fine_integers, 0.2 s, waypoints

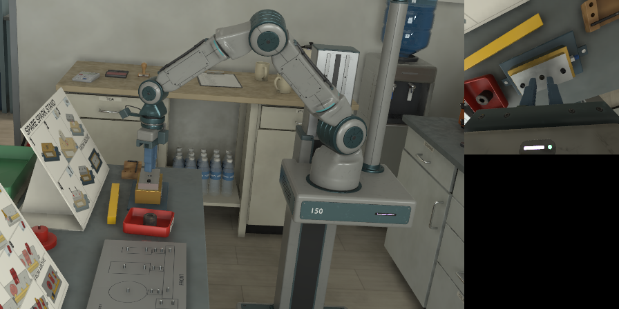R 63 -543 99, 0 -1 -100, -95 31 0, 19. Base. Camera 1677 -465 734, -94 9 -34, 6 99 9
6336,-54302,9880,18459,-25383,94,1871,0,0,0

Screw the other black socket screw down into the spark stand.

4614,-54326,9967,24353,-19702,44,1871,-2,-4,-3
